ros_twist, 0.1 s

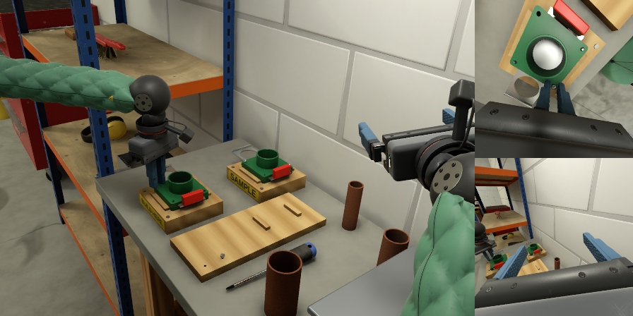R 874 -220 347, 68 73 -7, 73 -65 20, 110. L 749 279 69, 0 0 -100, -97 -24 0, 14. Base. Camera 306 -479 599, 59 65 -48, 74 -67 2

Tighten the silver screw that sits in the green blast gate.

right_twist: {linear: {x: 0.000, y: 0.000, z: 0.000}, angular: {x: 0.00, y: 0.00, z: 0.00}}
right_gripper: {position: 0.110}
left_twist: {linear: {x: -0.005, y: -0.001, z: -0.002}, angular: {x: -0.04, y: -0.02, z: 2.06}}
left_gripper: {position: 0.014}
cmd_vel: {linear: {x: 0.000, y: 0.000}, angular: {z: 0.00}}
